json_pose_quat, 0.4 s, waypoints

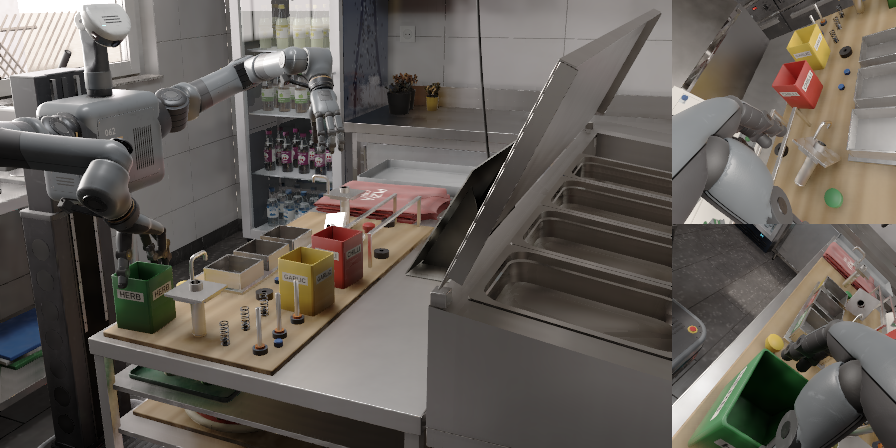R 461 -385 122, 0 0 -100, -6 100 0, 96, tips 17 -13 122, 29 106 123, 6 107 125, -13 40 67. L 535 251 252, -1 0 -100, -65 76 1, 96, tips 17 13 122, 29 -106 123, 6 -107 125, -18 -107 121. Base. Camera 1389 -1451 649, -41 86 -31, 90 43 -2
{"right": {"position": [0.461, -0.385, 0.122], "rotation": [0.002, -0.028, 1.000, 0.000], "gripper": 0.096, "thumb": [0.017, -0.013, 0.122], "index": [0.029, 0.106, 0.123], "middle": [0.006, 0.107, 0.125], "ring": [-0.013, 0.040, 0.067]}, "left": {"position": [0.535, 0.251, 0.252], "rotation": [0.005, 0.346, -0.938, -0.002], "gripper": 0.096, "thumb": [0.017, 0.013, 0.122], "index": [0.029, -0.106, 0.123], "middle": [0.006, -0.107, 0.125], "ring": [-0.018, -0.107, 0.121]}, "base": [0.000, 0.000, 0.000]}

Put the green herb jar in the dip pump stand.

{"right": {"position": [0.461, -0.385, 0.115], "rotation": [0.003, -0.028, 1.000, 0.000], "index": [0.029, 0.106, 0.124]}}
